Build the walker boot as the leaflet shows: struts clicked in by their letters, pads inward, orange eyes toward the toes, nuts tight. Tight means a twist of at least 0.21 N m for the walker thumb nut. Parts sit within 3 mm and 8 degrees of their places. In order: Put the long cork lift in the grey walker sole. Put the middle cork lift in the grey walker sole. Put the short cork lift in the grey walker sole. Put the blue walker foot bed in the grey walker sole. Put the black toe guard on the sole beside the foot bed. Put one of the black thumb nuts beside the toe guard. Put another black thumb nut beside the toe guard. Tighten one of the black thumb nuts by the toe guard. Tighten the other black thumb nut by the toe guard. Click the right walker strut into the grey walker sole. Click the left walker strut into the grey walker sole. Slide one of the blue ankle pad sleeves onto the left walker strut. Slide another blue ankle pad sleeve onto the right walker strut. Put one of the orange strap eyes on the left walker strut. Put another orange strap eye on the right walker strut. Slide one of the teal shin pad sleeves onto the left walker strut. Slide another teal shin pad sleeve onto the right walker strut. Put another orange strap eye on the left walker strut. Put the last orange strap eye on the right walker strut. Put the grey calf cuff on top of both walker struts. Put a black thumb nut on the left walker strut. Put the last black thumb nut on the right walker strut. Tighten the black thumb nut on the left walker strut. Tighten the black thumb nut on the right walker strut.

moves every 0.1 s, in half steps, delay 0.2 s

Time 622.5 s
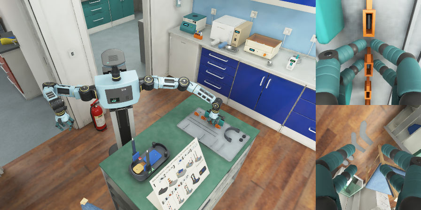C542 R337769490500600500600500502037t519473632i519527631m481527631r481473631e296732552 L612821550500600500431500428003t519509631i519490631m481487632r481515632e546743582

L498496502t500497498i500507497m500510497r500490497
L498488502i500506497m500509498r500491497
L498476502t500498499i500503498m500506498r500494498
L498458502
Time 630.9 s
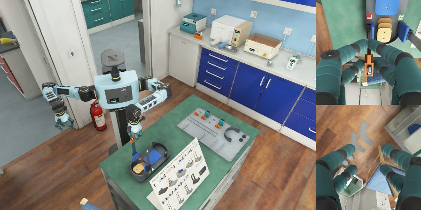C542 R337769490500600500600500502037t519473632i519527631m481527631r481473631e296733552 L461759459493600493574500433000t519506631i519493630m481488631r481514631e512714523

L504566508473500525500
L502576506481500519500
L502586504489502512500
L502592502
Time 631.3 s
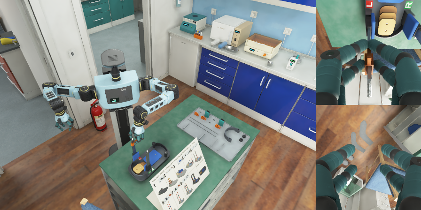C542 R337769490500600500600500502037t519473632i519527631m481527631r481473631e296733552 L461769459480595477574499433000t519506631i519493630m481488631r481514631e523721529

L502588502498500504500
L502576504
L502558504e502520498
L502540504t500499499e500510498
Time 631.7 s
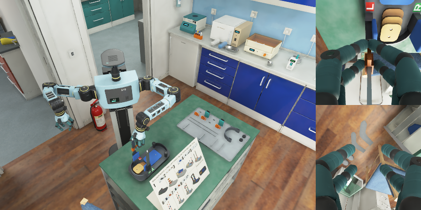C542 R337769490500600500600500502037t519473632i519527631m481527631r481473631e296733552 L461784459477594476574500432000t519506631i519493630m481488631r481514631e525728529

L502522504t500502500i500499500m500502499r500497499
Lt500509500i500492500m500496499r500502499
Lt500513501i500488501m500492500r500505500
Li500488501m500492500r500505500
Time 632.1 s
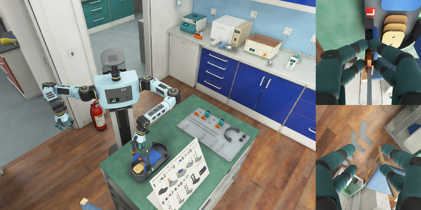C542 R337769490500600500600500502037t519473632i519527631m481527631r481473631e296732552 L461789459477594475574500433001t519509630i519492630m481487631r481515631e525729529

Lr500504500
Li500496500
Lm500499500
hold
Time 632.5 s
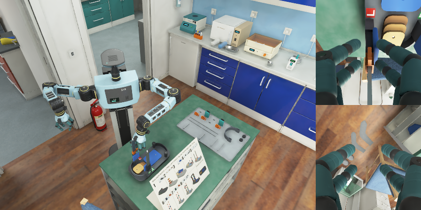C542 R337769490500600500600500502037t519473632i519527631m481527631r481473631e296732552 L461789459477594475574500433023t519519631i519481631m481480631r481520631e525729529

hold
L508490508
L515478519
L532452536
L548432550500502500500t500499500i500501500m500501500r500499500
L559418561500508500500t500495498i500506498m500507498r500494498
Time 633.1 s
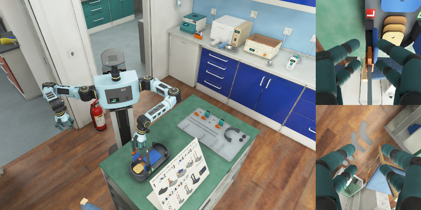C542 R337769490500600500600500502037t519473632i519527631m481527631r481473631e296732552 L462787461477594475574500432024t519520631i519480631m481480631r481520631e526729530

L569418569500516500500t500499500i500501500m500501500r500499500
L583448578500526500500t500496499i500505499m500505499r500495499
L596484589502534498500t500501501i500499501m500499501r500501501
L606514597502540498500
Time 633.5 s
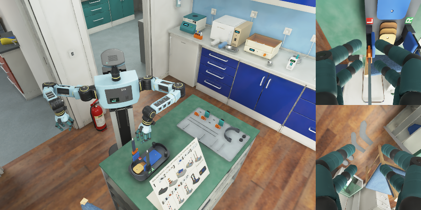C542 R337769490500600500600500502037t519473632i519527631m481527631r481473631e296732552 L472775470476594475570500429018t519517631i519483630m481483631r481517630e534726540

L609526601502542498500
L609530603502544500500t500501500m500499500
L609530603502544500500
L609530603504544500500
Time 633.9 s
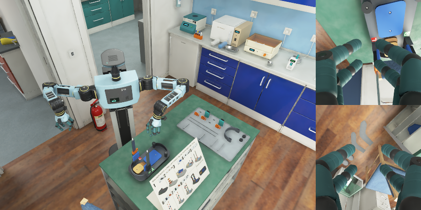C542 R337769490500600500600500502037t519473632i519527631m481527631r481473631e296732552 L488776485472594481554499416019t519518631i519482631m481482631r481518631e543729558

L609532601502544498500
L609532601502544498500
L607532601502544498500
L607532603502544498500
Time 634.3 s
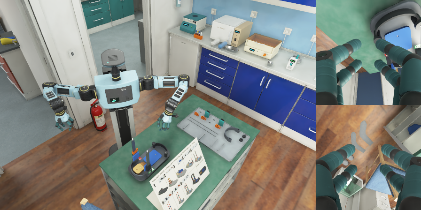C542 R337769490500600500600500502037t519473632i519527631m481527631r481473631e296732552 L508782504467594489529499404020t519518631i519482631m481482631r481518631e546736583

L607532603502542498500e480516583
L607530603502542498500e479516575
L607530601502544498500e477516565
L607530601502544498500e479512555
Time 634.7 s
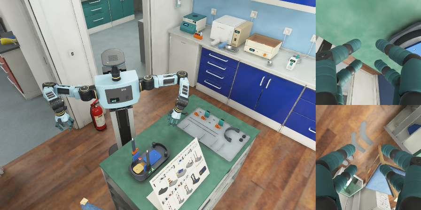C542 R337769490500600500600500502037t519473632i519527631m481527631r481473631e296732552 L523786518466594496508499400020t519518631i519482631m481482631r481518631e544737595

L607532601502544498500e480510549
L607532603502544498500e482508539
L607532603502544498500e484506533
L607530601502544498500e487506525
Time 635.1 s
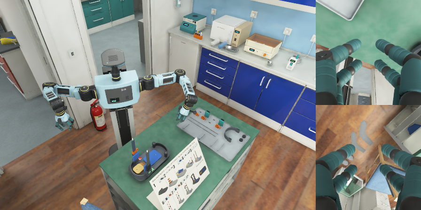C542 R337769490500600500600500502037t519473632i519527631m481527631r481473631e296733552 L543792536467594505481499402020t519518631i519482631m481482631r481518631e540740607

L607532601502544498500
L607532601502544498500
L607532603502544498500
L607532603502544498500
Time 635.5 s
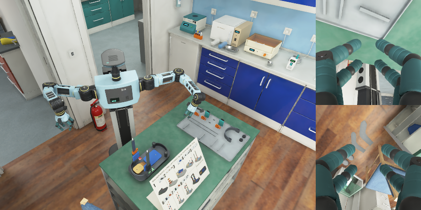C542 R337769490500600500600500502037t519473632i519527631m481527631r481473631e296733552 L560797553469594513458499409020t519518631i519482631m481482631r481518631e538741611

L605534601500542496500
L594544590500538496500
L581554578500532496500e507506486
L554554555502524498500
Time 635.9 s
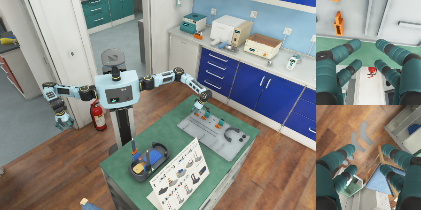C542 R337769490500600500600500502037t519473632i519527631m481527631r481473631e296733552 L576802567473594519440499420020t519518631i519482631m481482631r481518631e538740611

L531548531
L513530515
hold
L500504502
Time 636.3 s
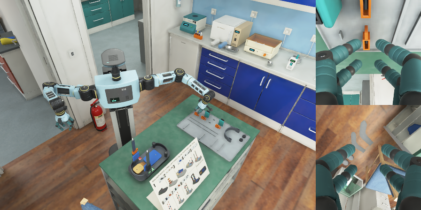C542 R337769490500600500600500502037t519473632i519527631m481527631r481473631e296732552 L584810576475594522430499428020t519518631i519482631m481482631r481518631e539740609

hold
hold
hold
hold
hold
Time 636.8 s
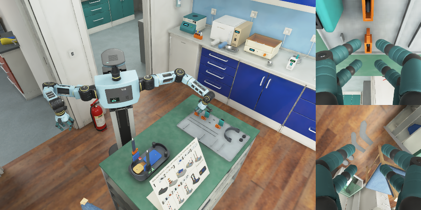C542 R337769490500600500600500502037t519473632i519527631m481527631r481473631e296732552 L585812576476594523430500429020t519518631i519482631m481482631r481518631e539740608

L496498498
hold
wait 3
L498508500
L498520502500498498500
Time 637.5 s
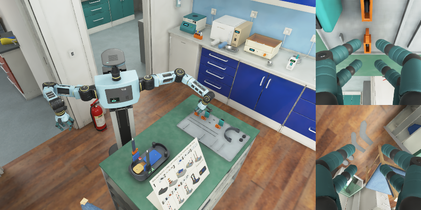C542 R337769490500600500600500502037t519473632i519527631m481527631r481473631e296732552 L584811576476594523430500429020t519518631i519482631m481482631r481518631e539740608

L498536502
L498544502
L500544502
L500536500
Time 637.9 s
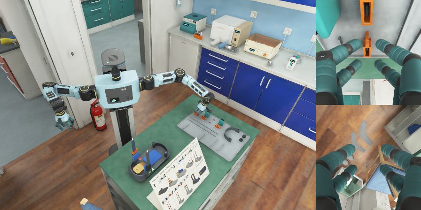C542 R337769490500600500600500502037t519473632i519527631m481527631r481473631e296732552 L584816576477594523431500428020t519518631i519482631m481482631r481518631e540740607

L500522500
L498510502
hold
Lt500495500i500505500m500505500r500495500
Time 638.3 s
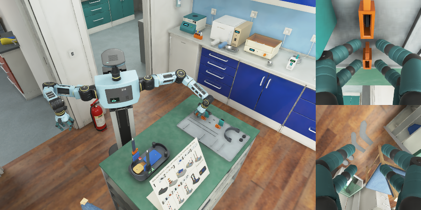C542 R337769490500600500600500502037t519473632i519527631m481527631r481473631e296732552 L585821576477594523431500428020t519518631i519482631m481482631r481518631e540740606

hold
Lt500495500i500505500r500495500
Lt500495500i500505500m500505500r500495500
Lt500495500i500505500m500501500r500499500
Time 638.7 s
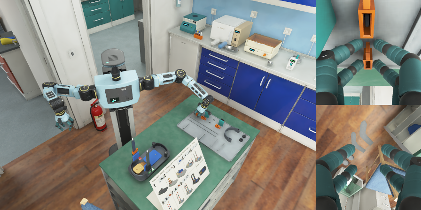C542 R337769490500600500600500502037t519473632i519527631m481527631r481473631e296732552 L584821576477595523431500428012t519514631i519486631m481486631r481514631e540740606

Lt500495500i500505500
Lt500495500i500505500m500500499
Lt500495500i500505500
Lt500499499i500502499m500502499r500497499
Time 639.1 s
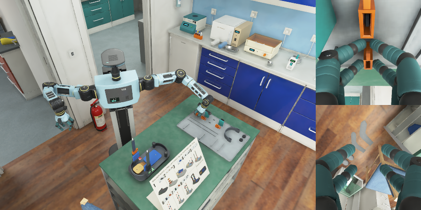C542 R337769490500600500600500502037t519473632i519527631m481527631r481473631e296732552 L584821576477595523431500428002t519508631i519490631m481486631r481514632e540740606

Lt500497498i500507497m500509497r500491497
Lt500494496i500512494m500514495r500486494
Lt500491496i500515493m500516494r500484493
L498498500t500493497i500511495m500513495r500487494
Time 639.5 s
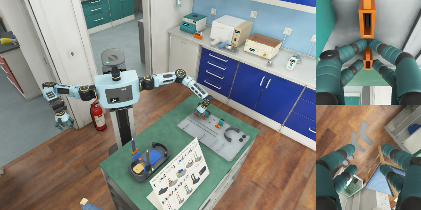C542 R337769490500600500600500502037t519473632i519527631m481527631r481473631e296732552 L584821576477595523431500428000t519507630i519492631m481487631r481513631e540741606

L498490500t500496499i500507497m500511496r500489496
L498478500
L498458500
L498444500
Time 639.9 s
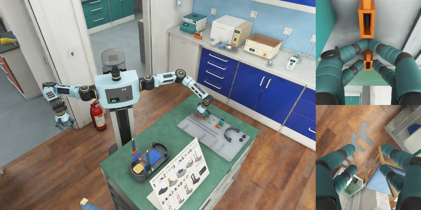C542 R337769490500600500600500502037t519473632i519527631m481527631r481473631e296732552 L584820576477595523431500428000t519505630i519494630m481487631r481512631e540740606

L498444500t499495498i500509496r500488495
L498454502t499494497i500510495m500513495r500487494
L500472500i500511494m500514494r500485493
Lt500493496i500512494m500515494
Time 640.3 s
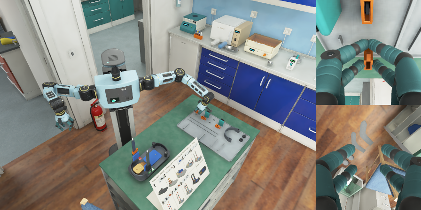C542 R337769490500600500600500502037t519473632i519527631m481527631r481473631e296732552 L584812576477595522431500428000t519506630i519493630m481487631r481513631e539740609

Lt500496498i500508496m500510496r500489496
L498498500
hold
L498498502
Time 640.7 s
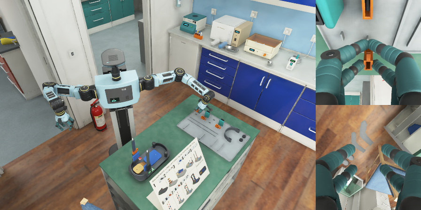C542 R337769490500600500600500502037t519473632i519527631m481527631r481473631e296732552 L584810576477595523431500428000t519506630i519493630m481487631r481512631e539740609

L498492500
L496480498e498508504
L489462485500496500500
L474442467500488500500
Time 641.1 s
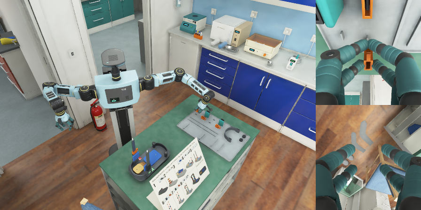C542 R337769490500600500600500502037t519473632i519527631m481527631r481473631e296732552 L584809576477595523431500428000t519506630i519493630m481487631r481513631e539739609

L457434444500480500500t499495498i500509496m500512496r500487495
L440434419500472500500t499494497i500511495m500513494r500486494
L428440403500468500500t499493497i500512494m500515494r500485493
L421444392500466502500
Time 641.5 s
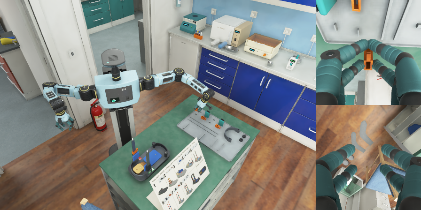C542 R337769491500600500600500502037t519473632i519527631m481527631r481473631e296732552 L580801570476595521436501423000t519506630i519493630m481487631r481512631e538740610

L419448390500464502500t500493497
L417448390500464502500
L417448390498462502500
L417448390498462502500
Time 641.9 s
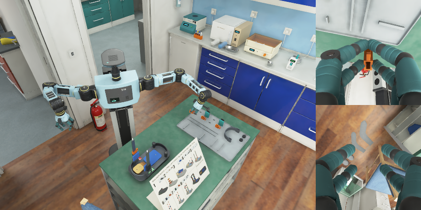C542 R337769490500600500600500502037t519473632i519527631m481527631r481473631e296732552 L566791550473595515454501411000t519505630i519494630m481487631r481512631e540739606

L417448390498462502500
L417448392498464502500
L417448390498464502500
L419448390498464500500
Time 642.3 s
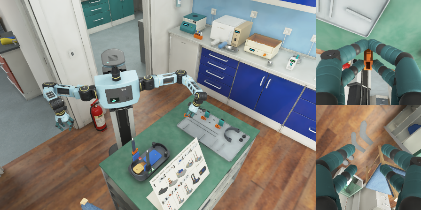C542 R337769490500600500600500502037t519473632i519527631m481527631r481473631e296732552 L553782532470595509473501404000t519505630i519494630m481487631r481512631e543738598

L417448390500462500500
L417448390500462502500
L417448392498462502500
L417448392498464502500e502474416
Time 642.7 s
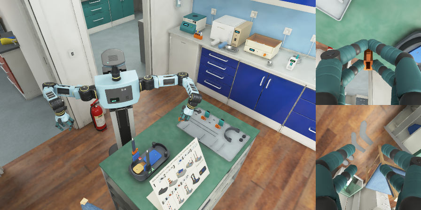C542 R337769490500600500600500502037t519473632i519527631m481527631r481473631e296732552 L540774514470595503494501400000t519505630i519494630m481487631r481512631e546735586

L417448392498464500500e496468412
L417448392498462500500
L417448392498462500500
L419448390498462500500
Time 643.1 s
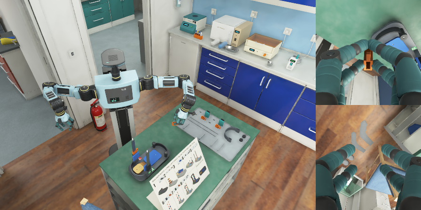C542 R337769490500600500600500502037t519473632i519527631m481527631r481473631e296732552 L527766496470595496514501401000t519505630i519494630m481487631r481512631e546731572

L417448390498464500500
L417448390498464500500
L417448392498462500500
L417448392498462500500
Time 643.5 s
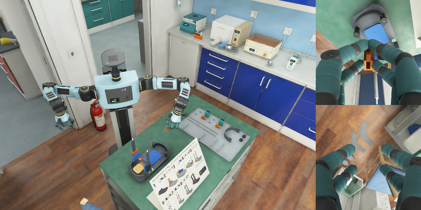C542 R337769490500600500600500502037t519473632i519527631m481527631r481473631e296733552 L515757477472595490534501406000t519505630i519494630m481487631r481512631e541725556

L417448392498462500500
L419448392498462500500
L419448392498462500500
L419448392496464500500
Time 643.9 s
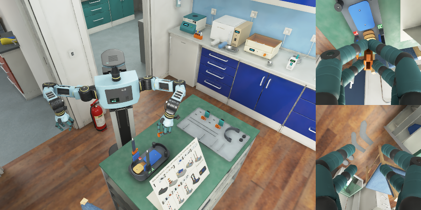C542 R337769490500600500600500502037t519473632i519527631m481527631r481473631e296733552 L503750461474596486550501414000t519505630i519494630m481487631r481512631e534721543

L421460396496464500500
L424478402496466500500
L441500423498472500500
L462518450
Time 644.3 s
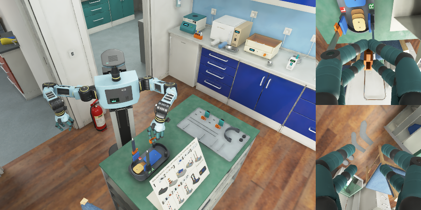C542 R337769490500600500600500502037t519473632i519527631m481527631r481473631e296733552 L490743443477595481567501426000t519505630i519494630m481487631r481512631e518715527

L483524475
L496518492496496498500
Lt499496499i500508497m500510496r500489496
hold
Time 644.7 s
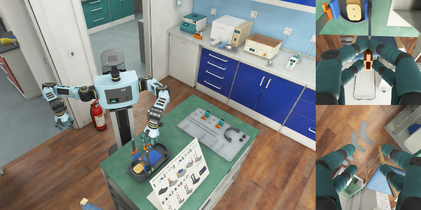C542 R337769490500600500600500502037t519473632i519527631m481527631r481473631e296733552 L484745435479596479574501432000t519505630i519494630m481487631r481512631e506715520

hold
Lt500496498i500508496
hold
hold
